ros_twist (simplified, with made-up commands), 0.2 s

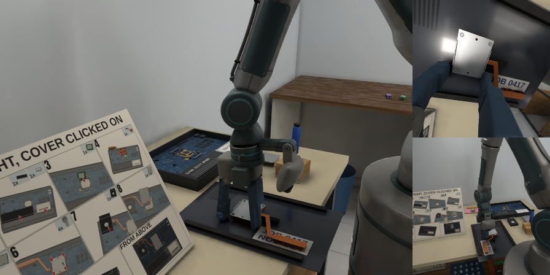R 348 179 22, -13 -1 -99, -99 -5 13, 62. Base. Camera 54 812 471, 51 -79 -35, -84 -54 -1

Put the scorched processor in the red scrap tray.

twist: {linear: {x: -0.005, y: 0.003, z: 0.004}, angular: {x: 0.00, y: 0.00, z: 0.00}}
gripper: {position: 0.069}
cmd_vel: {linear: {x: 0.000, y: 0.000}, angular: {z: 0.00}}
